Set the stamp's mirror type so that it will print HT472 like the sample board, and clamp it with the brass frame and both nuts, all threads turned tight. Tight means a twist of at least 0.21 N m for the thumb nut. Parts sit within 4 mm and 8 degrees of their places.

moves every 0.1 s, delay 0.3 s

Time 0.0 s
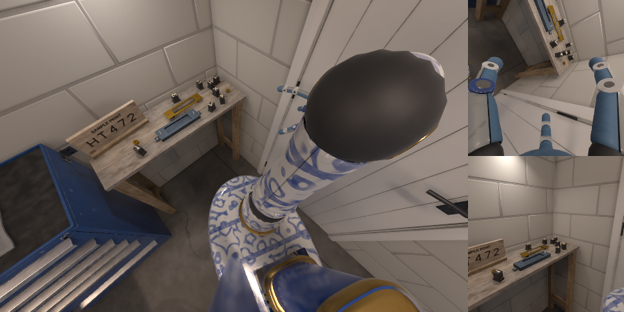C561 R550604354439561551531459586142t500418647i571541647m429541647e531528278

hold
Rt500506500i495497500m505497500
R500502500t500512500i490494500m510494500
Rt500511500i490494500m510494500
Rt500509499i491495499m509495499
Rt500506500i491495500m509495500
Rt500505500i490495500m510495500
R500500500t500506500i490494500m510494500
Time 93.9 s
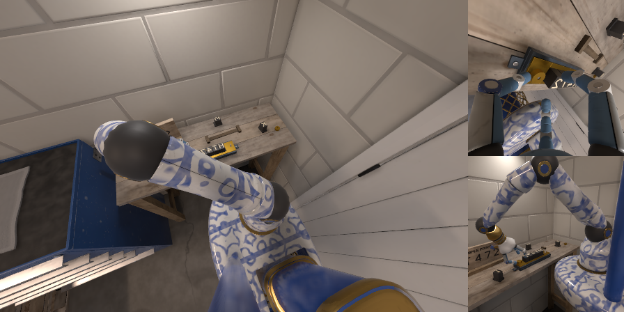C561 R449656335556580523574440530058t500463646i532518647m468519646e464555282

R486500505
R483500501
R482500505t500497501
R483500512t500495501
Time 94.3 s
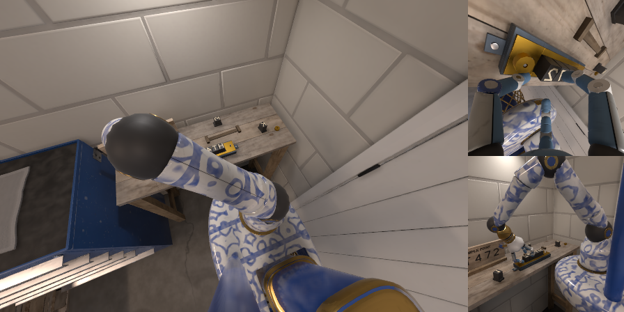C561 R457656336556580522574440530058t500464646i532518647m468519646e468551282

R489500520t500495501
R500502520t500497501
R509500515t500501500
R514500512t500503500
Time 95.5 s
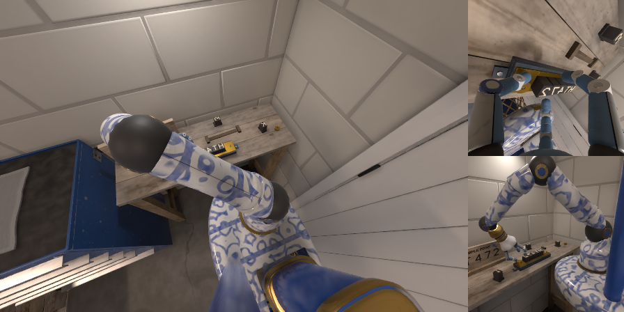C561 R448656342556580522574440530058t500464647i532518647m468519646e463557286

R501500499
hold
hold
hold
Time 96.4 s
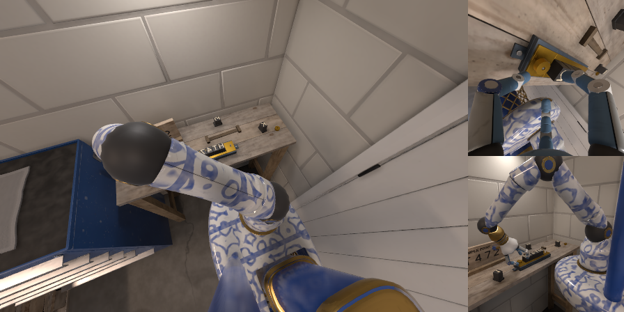C561 R450655332556580522574440530059t500463647i532518647m468519646e465553280

R528501503
R519500509
R500500513
R488500509
R486500504
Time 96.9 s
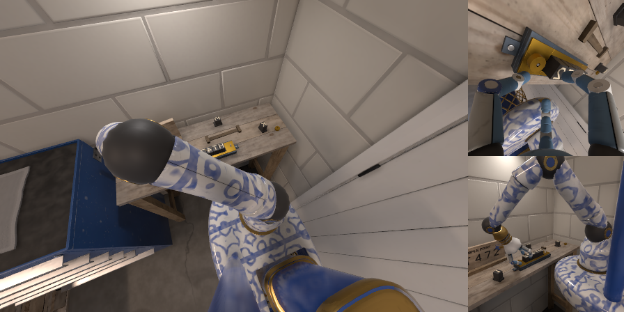C561 R456656332556580522574440530059t500463647i532518647m468519646e468551280

R486500507
R486500512
R492501516
R500501516
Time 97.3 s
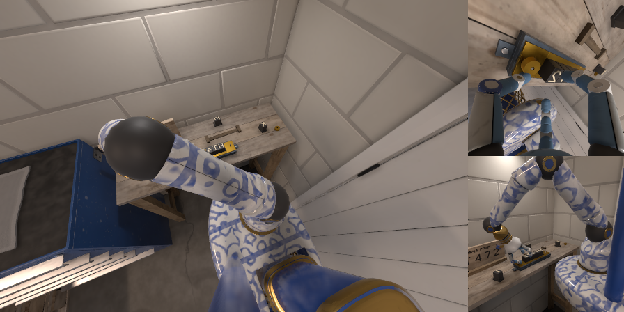C561 R454656335556580522574440531058t500464646i532518647m468519646e466553282

R507500514
R511500513t500505500
R508500515
R501501514t500508499
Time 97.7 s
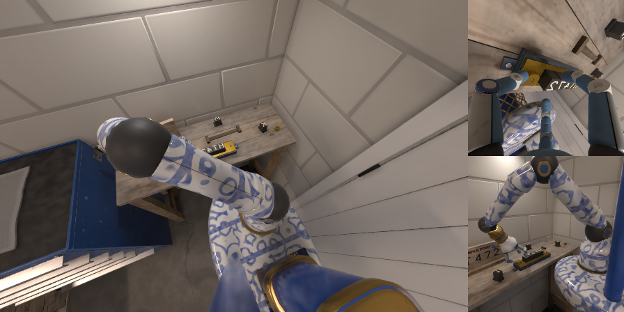C561 R450656340556580522574440530062t500459647i532518647m468519646e464555284

R487500499
R479500480t500500499
R490499467t500498500
R508500466
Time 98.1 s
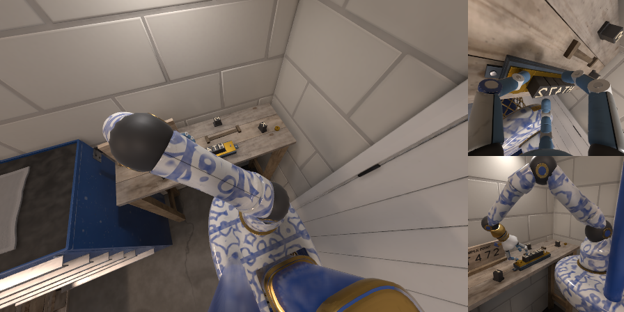C561 R452656345556580522574440530059t500462647i532518647m468519646e464556287

R526500478
R533500492e517483498
R520499506
R500499513
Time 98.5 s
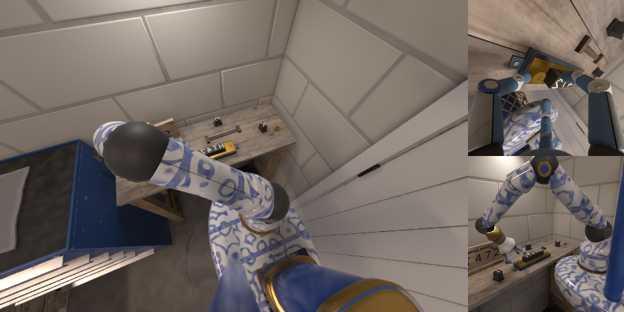C561 R449656335556580523574440530059t500463646i532518647m468519646e464555282

R488500510500500499500
R485500504
R486500508t500498501
R487501513
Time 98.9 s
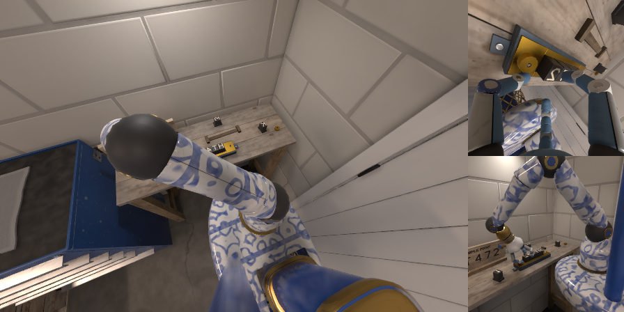C561 R456656335556580522574440530058t500464646i533518647m468519646e468551282

R493501516t500499501
R500501516t500502500
R507500514
R511500512t500505499
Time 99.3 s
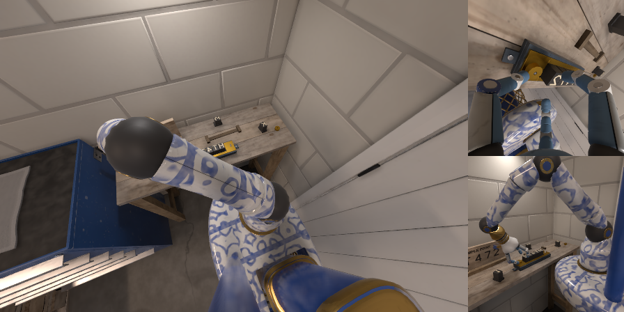C561 R451656337556580522574440531061t500460647i533518647m468519646e465554284

R508500515t500507499
R501501515t500509499
R487500500t500507499
R479500481t500501500
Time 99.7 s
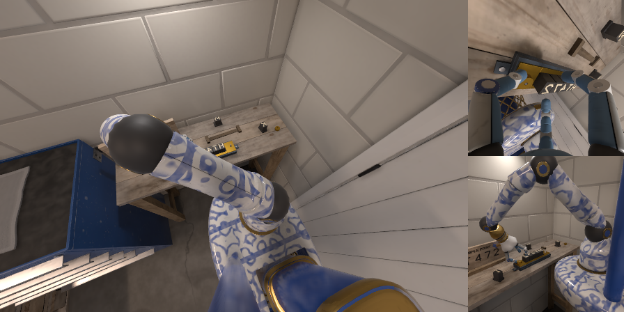C561 R452656342555580522574440530063t500457647i533518647m468519646e465555286

R490500467t500498500
R508500465
R526499477t500498500
R533499492
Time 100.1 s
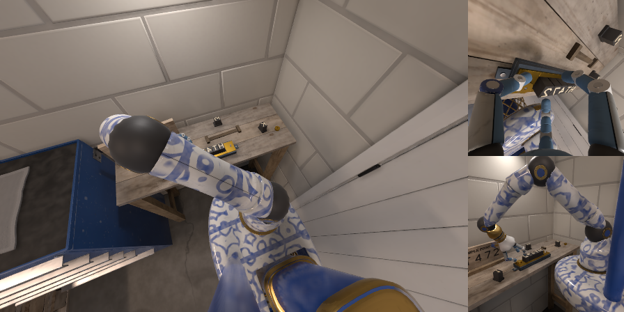C561 R448656342556580523574439530057t500466646i533518647m468519646e462557286

R519500506
R500500513
R488500510
R486500504
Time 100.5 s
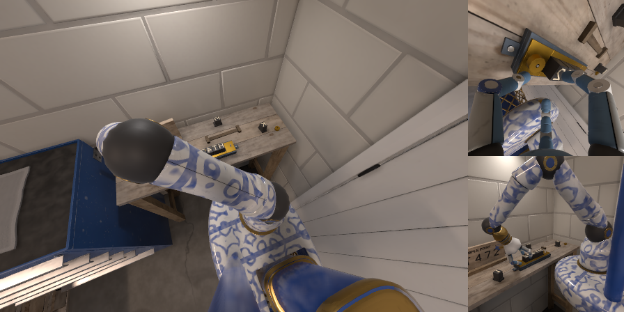C561 R455656333556580523574440530059t500463646i533518647m468519646e468551281

R486500508
R488500512
R494500516
R500500516
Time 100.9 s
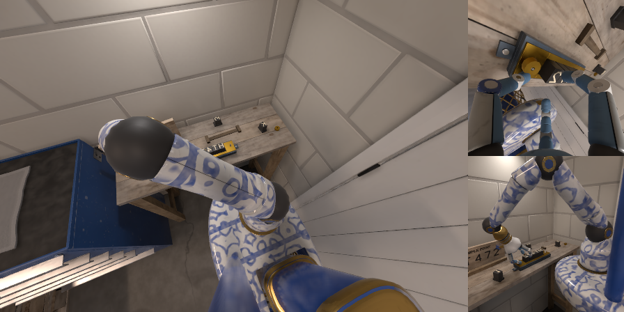C561 R453656335556580522573439531059t500463646i533518647m468519646e466553283

R507500514t500504500
R510500512t500506500
R508500515t500507500
R502501515t500509499
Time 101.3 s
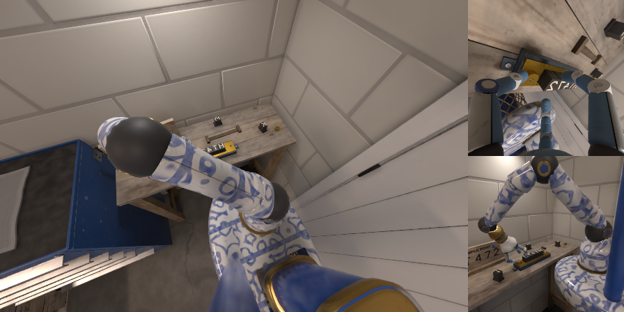C561 R450656340556580522574440530062t500458647i533518647m468519646e464555285

R488500499
R479500480t500500499
R491499466t500497500
R508498464
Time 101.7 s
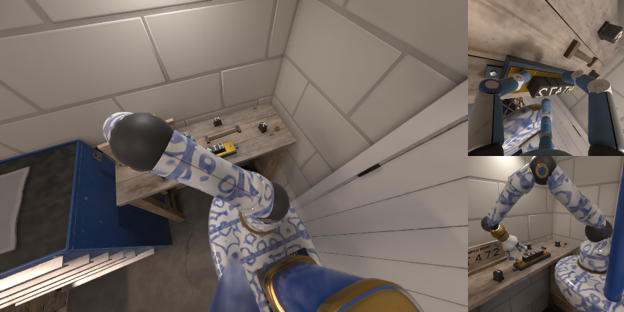C561 R452656346556580522574440530058t500464647i533518647m468519646e464556287

R511498477
R504499492
hold
hold
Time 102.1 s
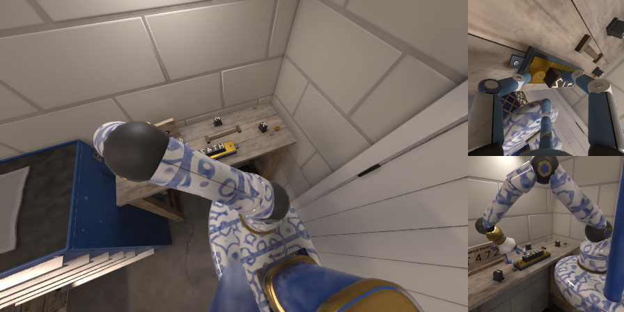C561 R449656334556580523574439530059t500463646i533518647m468519646e464555282

hold
R501500501
R502501502
R503502503
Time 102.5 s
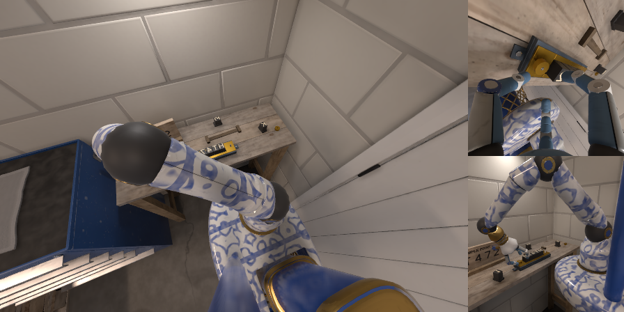C561 R450655332556580523574439530059t500463646i533518647m468519646e465554281

R503501505
R503500505
R503500506
R502500506
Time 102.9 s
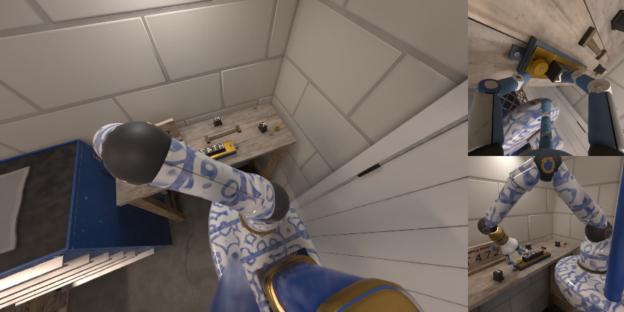C561 R450656333556580523574439530059t500463646i533518647m468519646e465554281

R501500506
R500500507
R499500507
R498500507500501500500t500503500
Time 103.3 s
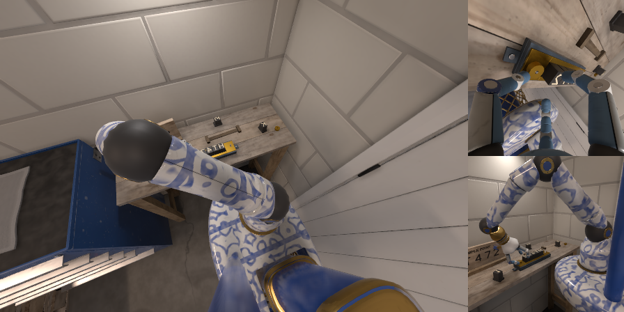C561 R451656335556580522574440530060t500462646i533518647m468519646e465554282

R499500507t500504500
R500500508t500505500
R502500508t500506500
R503500508t500507499
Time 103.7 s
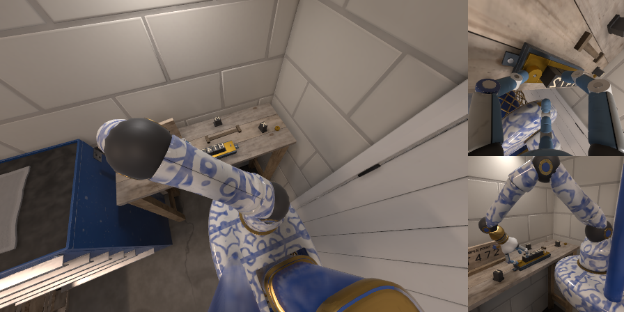C561 R451656337556580522574440530061t500459647i533518647m468519646e465555283

R505500507
R506500506t500508499
R508500506t500509499
R509500505t500510498
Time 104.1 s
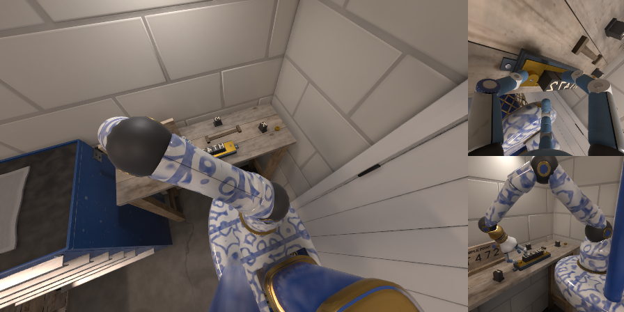C561 R450656339556580522574440530062t500459647i533518647m468519646e464555285

R510500504t500511498
R512500503t500513498
R512500503t500515498
R511501504t500516498
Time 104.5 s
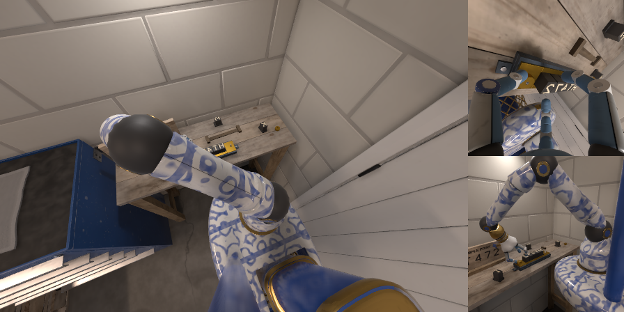C561 R451656341555581522575441530062t500458647i533518647m468519646e465555285

R510501505t500518497
R509501505t500519497
R507501504t500516497
Rt500496501
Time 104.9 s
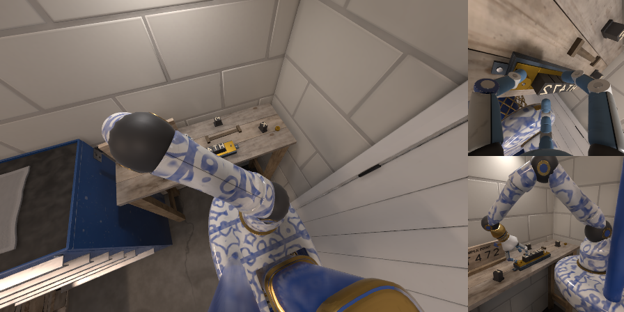C561 R452656343554581522576441529063t500456647i533518647m468519646e466554286

Rt500490502
Rt500489502
hold
R500498500t500504500i496498500m504498500
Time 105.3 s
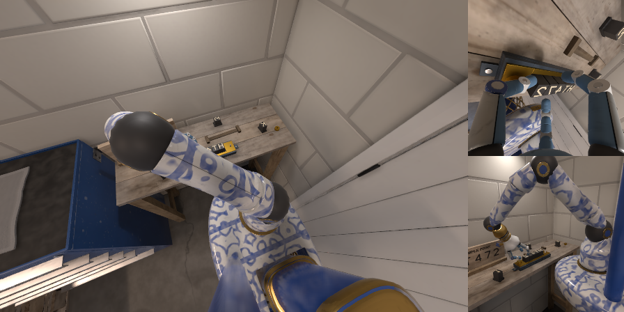C561 R454656345556580522574440529052t500474645i533518647m468519646e465555287

R500496501500499500500t500511500i491495500m508495500
R500493502t500502500i497499500m502499500
R499488501t500507498i489494497m510494497
R495486496t500501500i499499500m501500500
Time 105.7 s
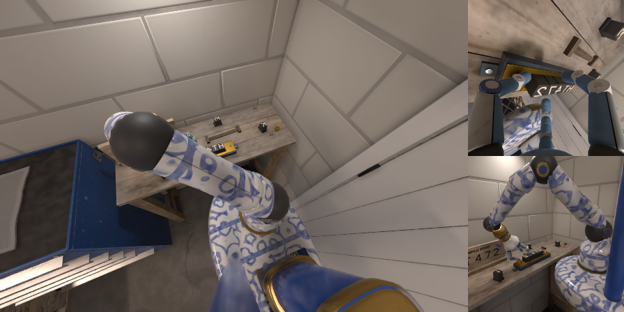C561 R454656345556580522574440529057t500464647i532518647m468518646e465555287

R489489487t500504500i496498500m503498500
R485494481500499501500t500500501i501501501m500500501
R485498480498498504500t500507498i490494497m509495497
R489501485494496509500t500501500i500499500m500500501
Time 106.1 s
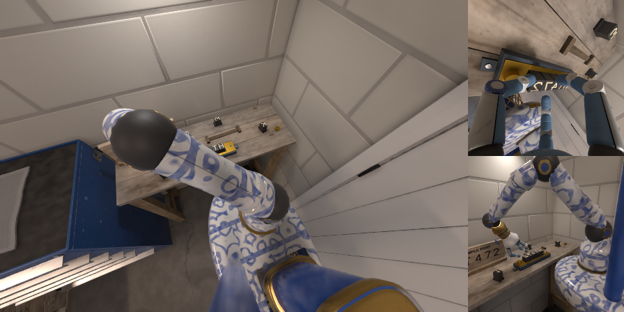C561 R453652344556580522574440530038t500473646i523513646m476514645e466553286

R496505493489493516500t500502500i498499500m502499500
R502508499486491521500t500498502i503502502m498501502
R504509501485490524500t500499501
R504509502486489525500
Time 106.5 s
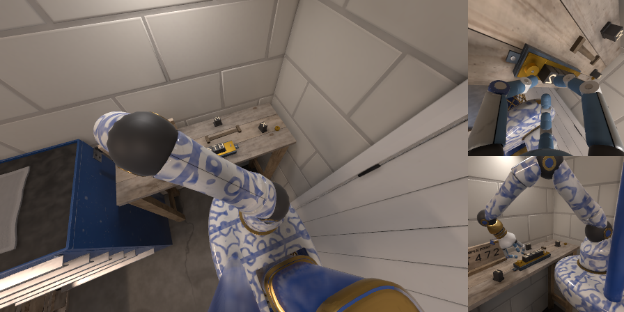C561 R447650337550584521577446535030t500477645i519511645m480512645e469550283

R504510502488489523500
R504511502491492518500
R502513502495495511500
R500513501
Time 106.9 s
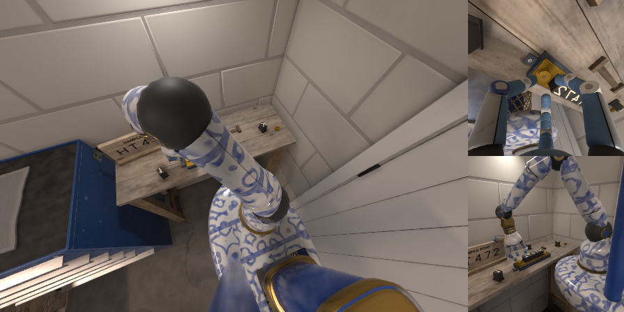C561 R447655336518598508582481554035t500475647i522513647m478513647e483541290

R500511500
R500507500
R501503500
hold
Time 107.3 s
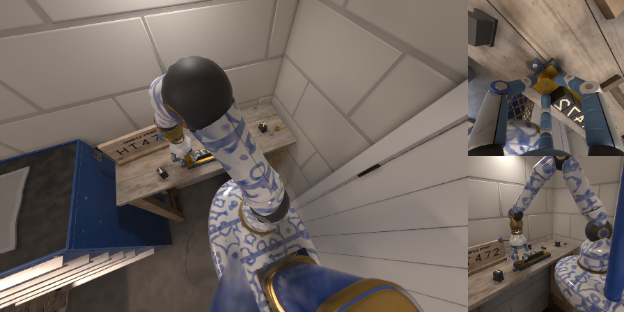C561 R448660337500600501579500562035t500475647i522513647m478513647e488540296

hold
Rt500502500i498499500m502499500
Rt500508500i493496500m507496500
Rt500512500i489494500m511494500
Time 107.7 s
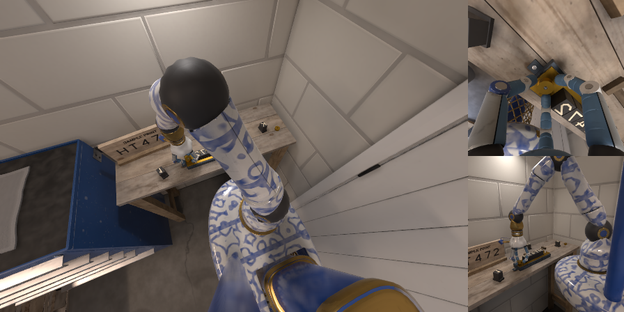C561 R448662337500600500579500562035t500475647i522513647m478513647e487540297

Rt500506498i492495497m508496497
R500500500t500513492i483490489m516491489
Rt500523485i473484478m527484479
Rt500526484i470482476m530483477
Rt500525485
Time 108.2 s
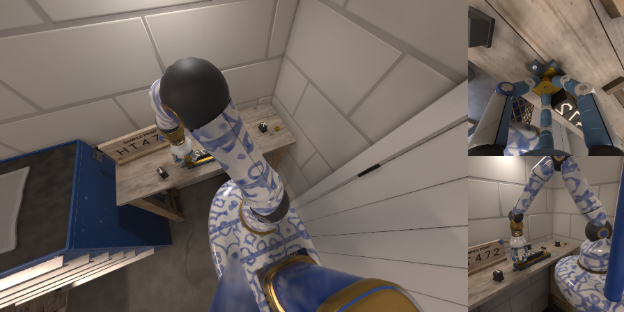C561 R448662337500600500579500562023t500480648i517510648m483510648e487540297

hold
R501499500500504501500t500524486
R501499500500510501500i471483477m529483478
R501498500500513500500
R500498500500513499500
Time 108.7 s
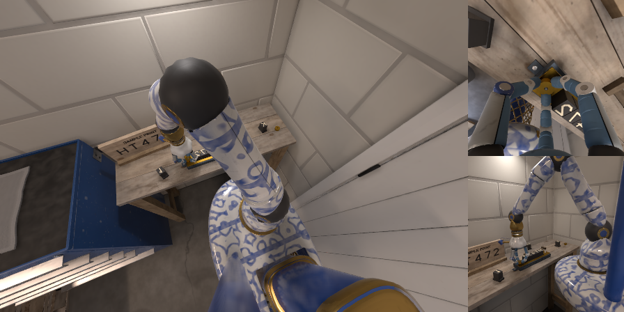C561 R448662337500600500579500562020t500482646i515509646m484509645e487540297

R500499500500513500500t500523487i471487479m527482480
R500499500500513500500t500517491i477492486m519485486
R501498500500513500500t500516492i477493487m518484487
R500498500500513500500
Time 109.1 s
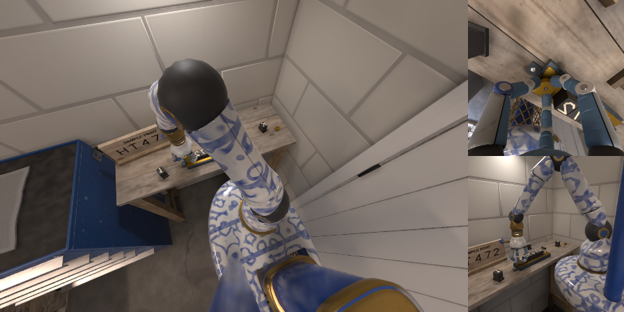C561 R448662337500600500588500548020t500482645i516506645m485511645e486541296

R500499499500513500500
R501499499500513500500
R501499499500513500500t500517491i476492485m521483485
R500499499500513500500t500520489i473490482m523481482
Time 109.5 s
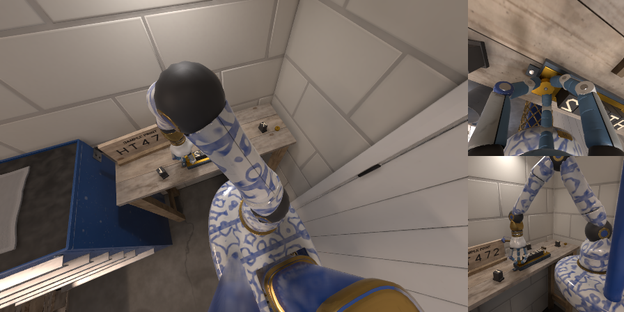C561 R448662337500600500594500533020t500482645i516507645m485511645e486541295

R500499499500509500500t500522487i470489479m526480479
Rt500523486i469488478m527479477
hold
Rt500523487i469488478
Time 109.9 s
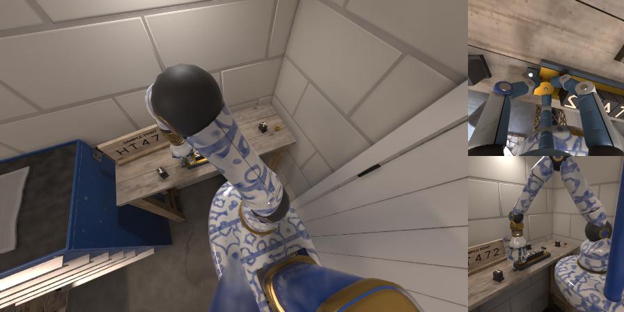C561 R448662337500600500599500514020t500482645i516507645m485510645e485541294

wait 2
R501498499500499500500t500514493i480492488m518486488
R501498499500496500500t500502499i496499499m503497499
R501499499500490500500t500499500i501500500m499500500
R500499499500484500500t500499500i501501500m499501500
R500499499500482500500t500499499i501501499m499501499
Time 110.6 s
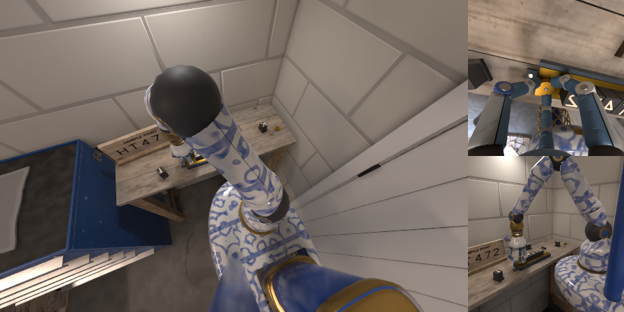C561 R448662337500600500600500509020t500482645i516507645m485510645e485541293

R501500500500481500500t500499499i501501499m499501499
R501500500500481500500t500498500i502501500m498502500
R500500500500481500500t500498500i502500500
R500500500500482500500i502501500
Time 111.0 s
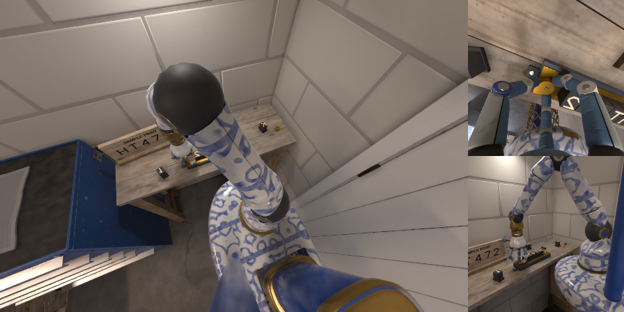C561 R448662337500600500596500528026t500479646i518509646m482511646e486541295

R500500501500483500500t500498501i502502501m498500501
R500500500500489500500t500498501m497500501
Rt500498501i502502501
hold
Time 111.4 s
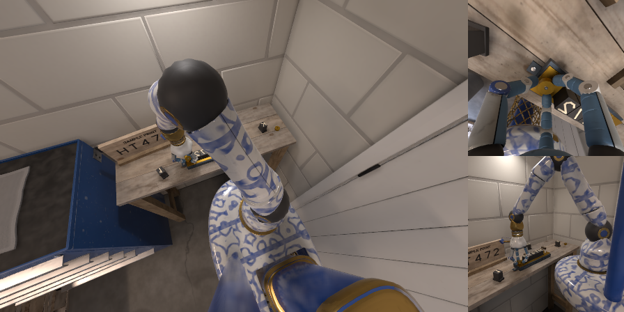C561 R448662337500600500585500553030t500477645i520510646m481513646e487540296

Rt500499500
Rt500502500i497499500m502499500
Rt500508500i492496500m507496500
Rt500511500i489494500m510494500
Rt500503500i496498499m503498499
